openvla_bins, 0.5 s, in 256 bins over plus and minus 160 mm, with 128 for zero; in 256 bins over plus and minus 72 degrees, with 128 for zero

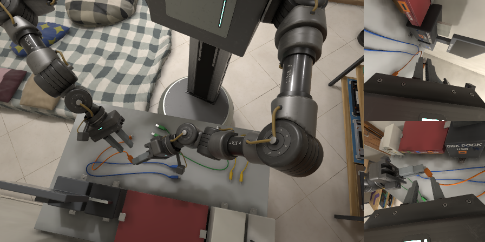R -191 84 740, 52 71 48, -86 43 29, 32. L -151 136 752, -86 43 29, -40 -18 -90, 8. Base. Camera 885, 0 -35 -94

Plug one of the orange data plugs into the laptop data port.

128 128 128 128 128 128 73 128 128 128 128 128 128 0 128 128 128
